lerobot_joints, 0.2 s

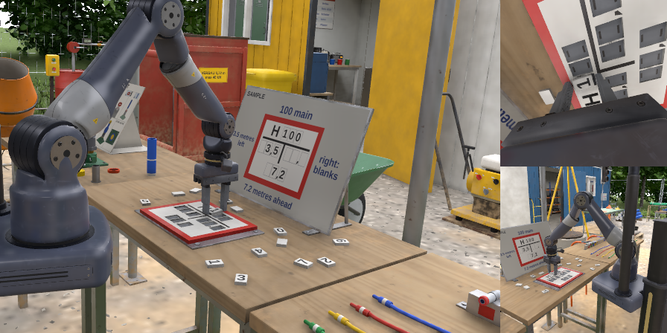R joints -31 50 85 0 45 104, 468 248 28, 0 -1 -100, -95 -30 0, 45. Torso joints 516. Base. Camera 70 -1060 486, 34 91 -24, 94 -34 6
{"j1.pos": -31.4, "j2.pos": 49.7, "j3.pos": 85.1, "j4.pos": -0.4, "j5.pos": 45.2, "j6.pos": 104.1, "grip.pos": 41, "t1.pos": 516.2, "forward.pos": 0.0, "left.pos": 0.0, "turn_left.pos": 0.0}

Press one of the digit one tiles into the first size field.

{"j1.pos": -31.4, "j2.pos": 49.5, "j3.pos": 85.4, "j4.pos": -0.4, "j5.pos": 45.0, "j6.pos": 104.2, "grip.pos": 41, "t1.pos": 516.3, "forward.pos": 0.0, "left.pos": 0.0, "turn_left.pos": 0.0}
